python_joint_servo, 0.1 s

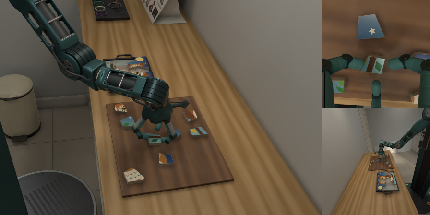R joints 70 36 61 40 -107 81, 305 -422 34, 0 0 -100, -79 -62 0, 48, tips 0 -33 137, 28 16 137, -28 16 137. Torso joints 746. Base. Camera -249 -1008 809, 54 56 -63, 76 -65 7
arm.servo_j([1.223, 0.633, 1.068, 0.695, -1.870, 1.407])
arm.gripper.move(0.048)
arm.move_thumb(0.000, -0.033, 0.137)
arm.move_index(0.028, 0.016, 0.137)
arm.move_middle(-0.028, 0.016, 0.137)
torso.move(0.746)
base.move(0.000, 0.000, 0.000)

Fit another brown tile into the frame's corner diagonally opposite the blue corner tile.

arm.servo_j([1.220, 0.632, 1.050, 0.692, -1.854, 1.397])
